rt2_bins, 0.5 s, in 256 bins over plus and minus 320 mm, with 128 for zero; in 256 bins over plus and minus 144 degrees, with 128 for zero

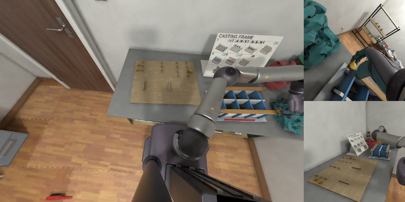R 316 -544 116, 0 0 -100, -94 -34 0, 21, tips 15 28 124, 25 65 126, 6 64 125, -10 42 56, -22 42 51. Base. Camera 4 160 671, 44 6 -90, 14 -99 0

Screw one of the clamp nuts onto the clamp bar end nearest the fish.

0 127 129 129 128 128 173 164 128 125 128 128 131 128 128 131 128 128 127 131 128 128 130 128 128 128
